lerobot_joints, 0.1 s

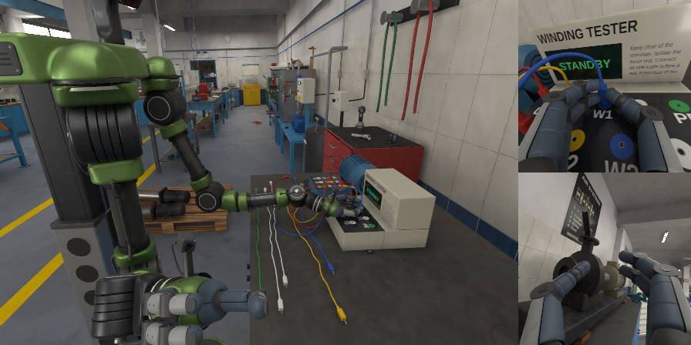R joints 70 -8 136 79 -49 0, 338 -610 1340, 43 -69 58, -90 -35 26, 40, tips 0 -29 145, 12 28 147, -12 28 146. L joints -9 14 83 -131 30 -145, 778 110 1040, 98 14 -10, 12 -97 -21, 5, tips 0 9 144, 12 -14 146, -12 -12 147. Torso joints 682. Base. Camera 364 -784 1531, 4 94 -35, 100 -5 -3
{"right_j1.pos": 69.6, "right_j2.pos": -8.2, "right_j3.pos": 136.2, "right_j4.pos": 78.7, "right_j5.pos": -49.5, "right_j6.pos": -0.2, "right_grip.pos": 32, "right_thumb_x.pos": 0.0, "right_thumb_y.pos": -29.4, "right_thumb_z.pos": 145.1, "right_index_x.pos": 11.5, "right_index_y.pos": 28.2, "right_index_z.pos": 146.7, "right_middle_x.pos": -11.5, "right_middle_y.pos": 28.0, "right_middle_z.pos": 146.3, "left_j1.pos": -8.9, "left_j2.pos": 14.5, "left_j3.pos": 83.2, "left_j4.pos": -131.1, "left_j5.pos": 30.2, "left_j6.pos": -145.3, "left_grip.pos": 4, "left_thumb_x.pos": 0.0, "left_thumb_y.pos": 9.2, "left_thumb_z.pos": 143.7, "left_index_x.pos": 11.5, "left_index_y.pos": -14.1, "left_index_z.pos": 145.7, "left_middle_x.pos": -11.5, "left_middle_y.pos": -12.4, "left_middle_z.pos": 147.1, "t1.pos": 681.9, "forward.pos": 0.0, "left.pos": 0.0, "turn_left.pos": 0.0}

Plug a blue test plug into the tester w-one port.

{"right_j1.pos": 69.3, "right_j2.pos": -8.2, "right_j3.pos": 136.2, "right_j4.pos": 78.4, "right_j5.pos": -49.3, "right_j6.pos": 0.0, "right_grip.pos": 32, "right_thumb_x.pos": 0.0, "right_thumb_y.pos": -29.3, "right_thumb_z.pos": 145.1, "right_index_x.pos": 11.5, "right_index_y.pos": 29.0, "right_index_z.pos": 146.7, "right_middle_x.pos": -11.5, "right_middle_y.pos": 27.9, "right_middle_z.pos": 146.4, "left_j1.pos": -8.9, "left_j2.pos": 14.8, "left_j3.pos": 80.9, "left_j4.pos": -130.3, "left_j5.pos": 29.9, "left_j6.pos": -145.9, "left_grip.pos": 0, "left_thumb_x.pos": 0.0, "left_thumb_y.pos": -14.1, "left_thumb_z.pos": 130.2, "left_index_x.pos": 11.5, "left_index_y.pos": 4.3, "left_index_z.pos": 137.5, "left_middle_x.pos": -11.5, "left_middle_y.pos": 10.7, "left_middle_z.pos": 135.6, "t1.pos": 681.6, "forward.pos": 0.0, "left.pos": 0.1, "turn_left.pos": 0.0}
